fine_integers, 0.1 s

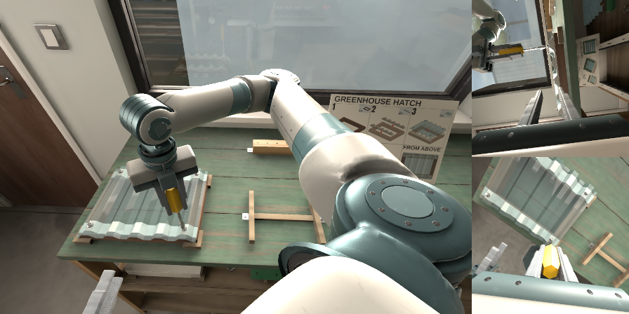R 433 -170 172, 0 1 -100, -33 -94 -1, 28. L 440 29 68, 67 -74 1, 0 -1 -100, 40. Base. Head -45 44. Camera 112 -58 641, 51 -51 -70, -71 -71 0
43287,-17046,17196,-30906,5299,-8,2799,44026,2943,6765,-6928,17834,-17951,4026,0,0,0,-7863,7679

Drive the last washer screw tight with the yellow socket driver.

43312,-17124,17238,-31096,-4383,-75,0,44038,2939,6757,-6928,17835,-17941,4026,-8,1,1,-7864,7675
